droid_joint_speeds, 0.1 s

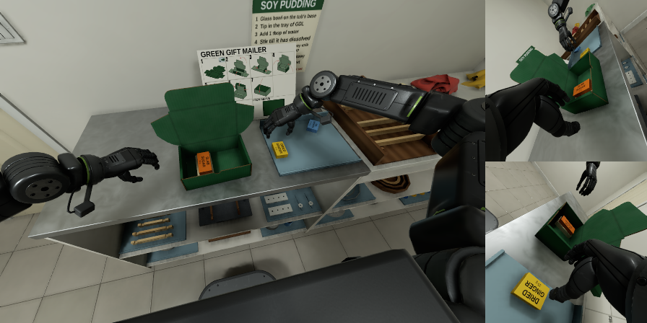R joints 93 59 -100 92 121 -55 -68, 537 -230 118, 17 0 -98, 6 100 1, 59, tips 12 3 105, 18 75 106, 3 75 105, -10 75 102, -23 76 91. L joints 86 79 -96 130 80 -29 -10, 446 186 138, 29 -13 -95, -47 84 -27, 40, tips 13 -13 104, 18 -65 105, 3 -65 105, -10 -66 102, -23 -67 92. Torso joints 711. Base. Head -12 52. Camera 126 -16 534, 60 -13 -79, -21 -98 0

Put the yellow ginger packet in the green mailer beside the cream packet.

[-0.06, 0.00, -0.04, -0.05, 0.04, 0.06, -0.11, 0.26, 0.000, 0.000, 0.000, 0.000, 0.000, 0.000, 0.000, 0.000, 0.000, 0.000, 0.000, 0.000, 0.000, 0.000, 0.000, 0.00, 0.00, 0.00, 0.01, -0.02, 0.00, 0.01, 0.50, 0.000, 0.000, 0.000, 0.000, 0.000, 0.000, 0.000, 0.000, 0.000, 0.000, 0.000, 0.000, 0.000, 0.000, 0.000, 0.002, 0.000, 0.000, 0.00, 0.00, 0.00]
